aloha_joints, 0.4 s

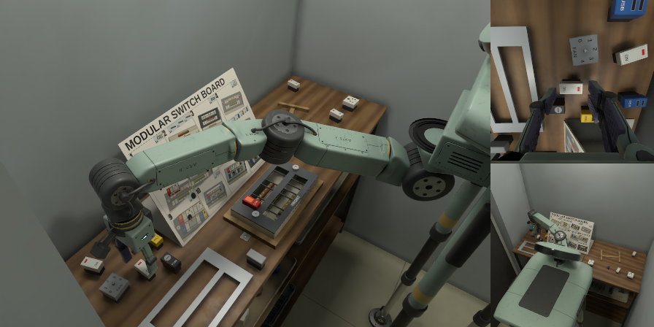R joints -27 104 -95 46 -77 96 -17, 662 520 867, 0 0 -100, 100 0 0, 55. Torso joints 560. Base. Camera 235 741 1566, 41 -60 -69, -82 -57 1
[-0.472, 1.819, -1.660, 0.795, -1.337, 1.683, -0.305, 0.46, 0.560, 0.000, 0.000, 0.000]

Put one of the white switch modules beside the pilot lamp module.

[-0.457, 1.796, -1.666, 0.832, -1.345, 1.655, -0.286, 0.46, 0.561, 0.000, 0.000, 0.000]
